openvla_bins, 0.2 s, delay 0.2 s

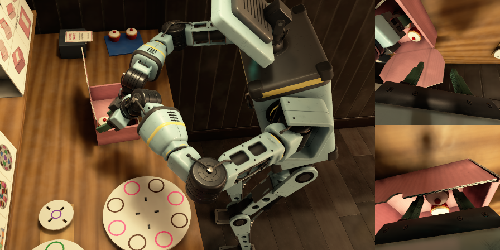R -249 -14 1550, -33 68 66, 27 74 -62, 70. L -268 -12 1348, -70 28 66, -33 69 -64, 66. Base. Camera 2092, 7 -66 -74

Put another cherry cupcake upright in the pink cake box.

124 97 122 128 129 128 163 128 128 128 128 128 128 153 128 128 128
